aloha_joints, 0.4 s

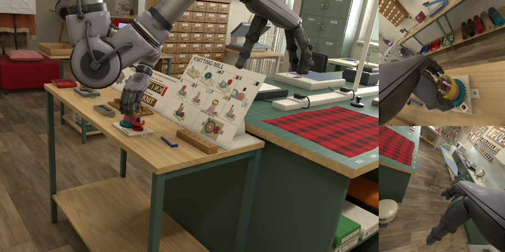R joints 5 3 135 3 -102 3, 429 -279 389, 1 0 -100, 100 -1 1, 96, tips 15 -12 123, 26 105 124, 5 106 125, -16 106 122, -40 102 103. L joints -25 32 98 62 -90 -120, 161 371 80, 0 2 -100, 50 87 2, 70, tips 14 -4 124, 24 -89 125, 5 -89 125, -15 -89 122, -36 -87 109. Torso joints 742. Base. Camera 168 -952 496, 16 93 -33, 99 -13 9
[-0.432, 0.556, 1.718, 1.083, -1.574, -2.096, 0.73, 0.014, -0.004, 0.124, 0.024, -0.089, 0.125, 0.005, -0.089, 0.125, -0.015, -0.089, 0.122, -0.036, -0.087, 0.109, 0.082, 0.057, 2.359, 0.046, -1.784, 0.045, 1.00, 0.015, -0.012, 0.123, 0.026, 0.105, 0.124, 0.005, 0.106, 0.125, -0.016, 0.106, 0.122, -0.040, 0.102, 0.103, 0.742, 0.000, 0.000, 0.000]

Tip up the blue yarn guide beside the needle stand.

[-0.491, 0.644, 1.838, 1.161, -1.560, -2.010, 0.73, 0.015, -0.004, 0.124, 0.025, -0.089, 0.125, 0.005, -0.089, 0.125, -0.015, -0.089, 0.122, -0.036, -0.087, 0.109, 0.082, 0.057, 2.359, 0.046, -1.784, 0.045, 1.00, 0.015, -0.012, 0.123, 0.026, 0.105, 0.124, 0.005, 0.106, 0.125, -0.016, 0.106, 0.122, -0.040, 0.102, 0.103, 0.742, 0.000, 0.000, 0.000]
